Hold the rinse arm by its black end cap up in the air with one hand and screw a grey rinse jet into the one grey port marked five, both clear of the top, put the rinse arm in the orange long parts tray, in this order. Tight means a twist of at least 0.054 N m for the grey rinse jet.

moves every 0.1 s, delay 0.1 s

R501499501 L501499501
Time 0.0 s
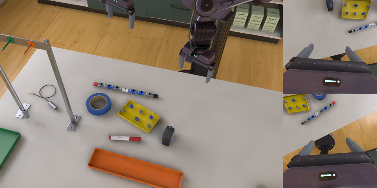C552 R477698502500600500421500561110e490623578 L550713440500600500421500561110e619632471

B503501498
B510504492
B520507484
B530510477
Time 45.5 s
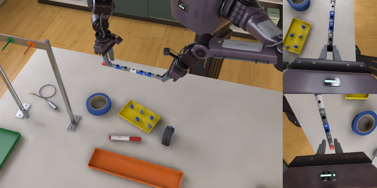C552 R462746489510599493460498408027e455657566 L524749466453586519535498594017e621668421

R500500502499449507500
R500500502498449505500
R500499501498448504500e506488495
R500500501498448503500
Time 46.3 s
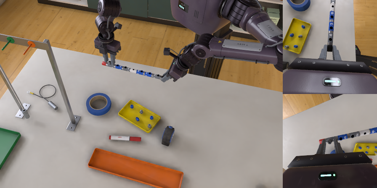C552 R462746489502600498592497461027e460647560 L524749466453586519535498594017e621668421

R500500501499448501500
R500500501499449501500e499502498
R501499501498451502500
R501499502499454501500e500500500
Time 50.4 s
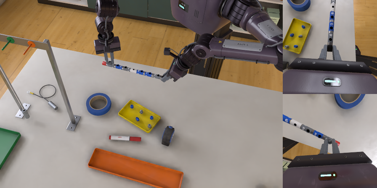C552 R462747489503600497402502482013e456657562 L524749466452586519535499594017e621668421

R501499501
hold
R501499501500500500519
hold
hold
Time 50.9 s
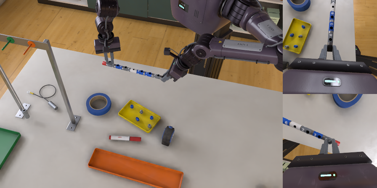C552 R462747489503600497402502483013e456657562 L524749466452586519535499594017e621668421

hold
hold
hold
hold
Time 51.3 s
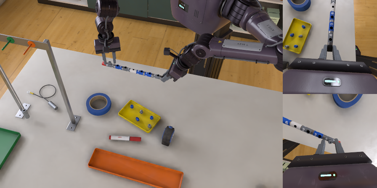C552 R462747489503600497401502483032e456657562 L524749466452586519534499594017e621668421

R500497501
R500494501
R501489501e504489499
R500485503e506483500
R498480506e505484504 L501498497
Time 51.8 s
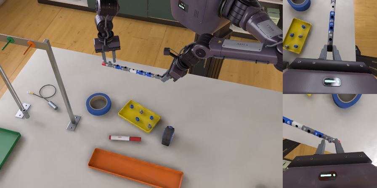C552 R462744489503600497401502483032e457652563 L524749466452586519534499594017e621668421

R495477510e504487509 L501498491
R490475516e506482514 L500498483
R486474521e506481519 L500498474
R484473525e505486522 L500497466500499501500
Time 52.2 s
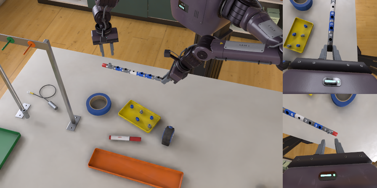C552 R459735493503600497401502483032e459647567 L524749461453586519535498594017e624669421

R483474527e506487523 L501498460
R484476525e508485519 L501498458500498501500
R487479521e507488514 L501497458
R492486514e504494508 L501497458499499501500
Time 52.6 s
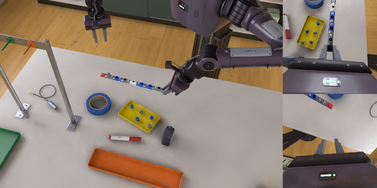C552 R451722504503600497401502483032e463639580 L524748442452586519533498594017e631670424

R495492509 L501497457499499502500
L501497457
R500499502 L501497458500499501500
L500497458500498501500
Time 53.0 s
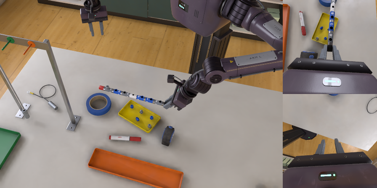C552 R449719507503600497401502483032e463639582 L525747423451585518533499595017e631671424

L500497458
L501497458
L501497459500499501500
L501497459
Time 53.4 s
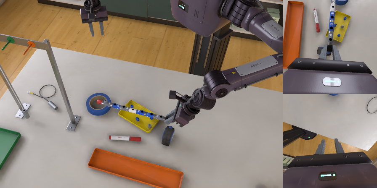C552 R449720507503600497401502483032e463639582 L525747406450585517531499595017e628670423

L501497458499499501500e479493495
L501497458499498501500
R500499502 L500496458
L501498460500499501500
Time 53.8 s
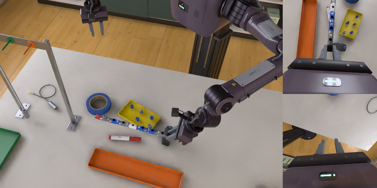C552 R449720507503600497401502483032e463639582 L526746387449585517530499595017e621667421

L501498461
L501503465500499501500
L500507471
L501512478499499501500
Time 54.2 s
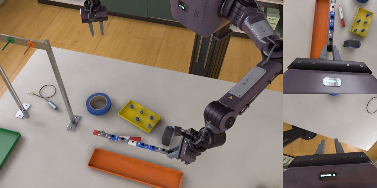C552 R449719507503600497401502483032e463638582 L526746369449584517529499596017e609667418

L501516484
L501520488
L500520489
L500518490
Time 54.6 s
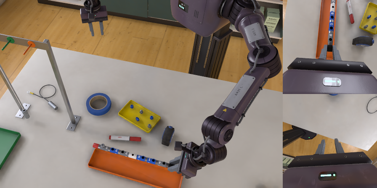C552 R449719507503600497401502483032e463639582 L526754360448584516529500596017e600672418

L501515492
L501510496500499501500
L500505498
L501501500
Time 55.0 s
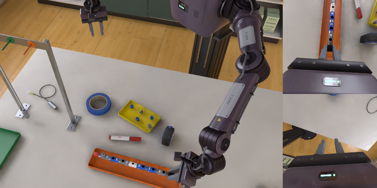C552 R448720507503600497401502483032e463639582 L526762356448584516528500596017e593678418

hold
hold
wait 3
L500497503
hold
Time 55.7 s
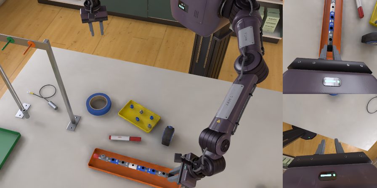C552 R449719507503600497401502483032e463639582 L526762356448584515528500596017e592679418

hold
hold
L502501503
L503504503
L505506502
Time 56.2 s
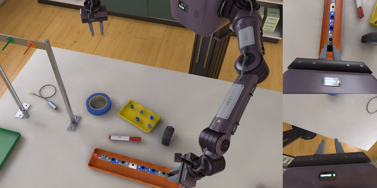C552 R449719507503600497401502483032e463639582 L527763356448584515528500596017e593680418

L505508502
L504508503
L503508503
L501506502
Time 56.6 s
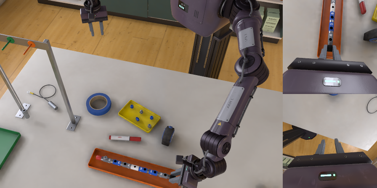C552 R449719507503600497401502483032e463639582 L528767356448584515528500596017e593682418

L500505503
L500504502
L500502502
hold
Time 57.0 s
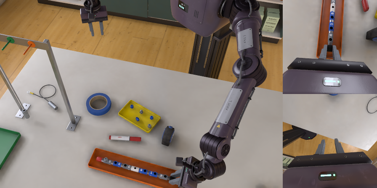C552 R449719507503600497401502483032e463639582 L528770356448584515528500596017e592684418

L501499503
hold
L501498502500501500500
hold
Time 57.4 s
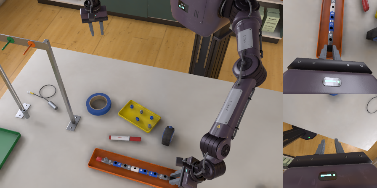C552 R449719507503600497401502483032e463639582 L528770356448584516528500596017e592684418

hold
L500499503500500500513
hold
hold
hold
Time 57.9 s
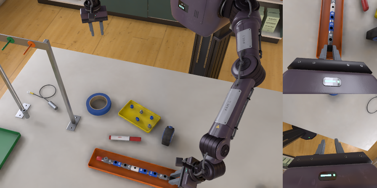C552 R449719507503600497401502483032e463639582 L528770356448584516529500596021e591685418

hold
L501498502
hold
L503496502
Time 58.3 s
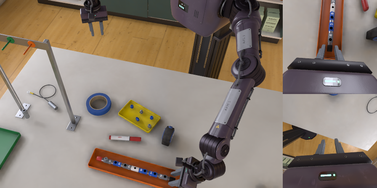C552 R449719507503600497401502483032e463639582 L528770356448584516529500596030e591684418

L505493501
L508487500
L510482500
L510477499
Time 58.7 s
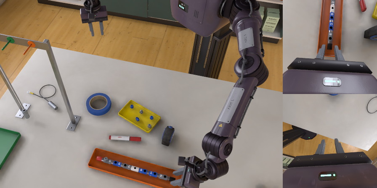C552 R449719507503600497401502483032e463639582 L531765355448584516529500596030e595681418

L509472500
L506466501
L502464502
L501471502
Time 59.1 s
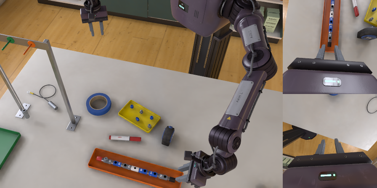C552 R449719507503600497401502483032e463639582 L533752354448584516529500596030e598673418

L501480502
L500490502
hold
hold
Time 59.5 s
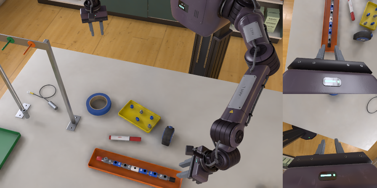C552 R449719507503600497401502483032e463639582 L533747354448584516529500596030e599670418

hold
hold
hold
L501498502
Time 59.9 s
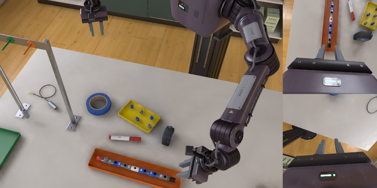C552 R449719507503600497401502483032e463639582 L533747354448584516529500596030e598670418

hold
hold
hold
hold
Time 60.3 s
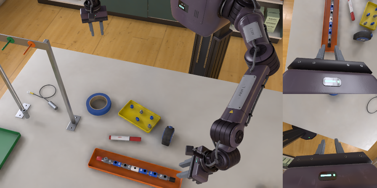C552 R449719507503600497401502483032e463639582 L533747354448584516529500596030e598670418

done
